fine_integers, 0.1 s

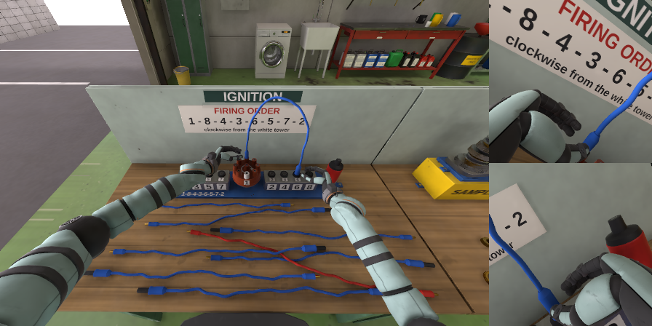R 597 -232 102, 61 75 -23, 78 -63 0, 22, tips 14 22 104, 19 56 105, 8 57 106. L 654 21 148, 25 -94 -24, -96 -27 5, 18, tips 12 -22 104, 18 -52 106, 5 -53 105. Base. Head 0 38. Camera 136 -1 611, 71 0 -70, 0 -100 0
59721,-23219,10204,-19148,-9108,-15101,2153,1431,2203,10441,1861,5580,10537,826,5651,10567,65394,2146,14844,16148,-11785,12215,1805,1245,-2155,10359,1789,-5160,10571,497,-5281,10508,0,0,0,13,6717

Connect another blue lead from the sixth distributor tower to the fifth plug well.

57909,-24790,10883,-19346,-9504,-14853,3302,1343,1593,10438,1842,6168,10534,520,6164,10566,64159,6236,15557,16379,-12154,11989,3700,1260,-1439,10414,1789,-6363,10472,393,-6360,10520,-20,14,0,11,6716
